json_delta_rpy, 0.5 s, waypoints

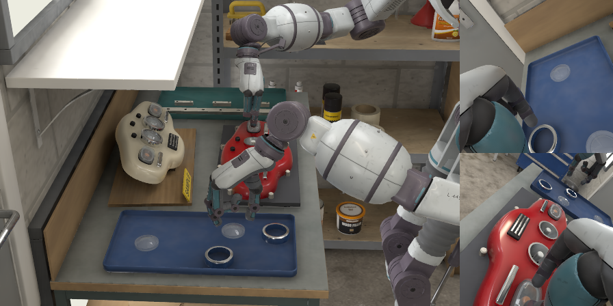R 497 -167 85, 1 -1 -100, 1 100 -1, 9, tips 22 38 153, 23 80 155, 9 54 93. L 524 365 101, -1 1 -100, -94 -34 0, 33, tips 21 -21 153, 22 -94 155, 8 -54 93. Base. Camera 451 1592 925, 6 -88 -48, -100 -6 -1

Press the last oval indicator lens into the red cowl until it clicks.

{"right": {"position": {"x": -0.9, "y": -0.8, "z": -28.6}, "rotation": {"roll": 0.4, "pitch": 0.5, "yaw": -0.1}, "grip": 0.11, "thumb": {"thumb_x": -0.7, "thumb_y": -3.6, "thumb_z": 1.1}, "index": {"index_x": 0.4, "index_y": -2.4, "index_z": -0.6}, "middle": {"middle_x": 0.2, "middle_y": -0.1, "middle_z": -0.2}}, "left": {"position": {"x": -4.6, "y": 0.4, "z": -9.0}, "rotation": {"roll": 0.0, "pitch": 0.6, "yaw": 0.0}, "thumb": {"thumb_x": 0.1, "thumb_y": 0.1, "thumb_z": 0.0}, "index": {"index_x": 0.0, "index_y": -0.1, "index_z": 0.0}, "middle": {"middle_x": 0.0, "middle_y": -0.1, "middle_z": 0.0}}, "base": {"forward": 0.1, "left": 0.1, "turn_left": 0.0}}
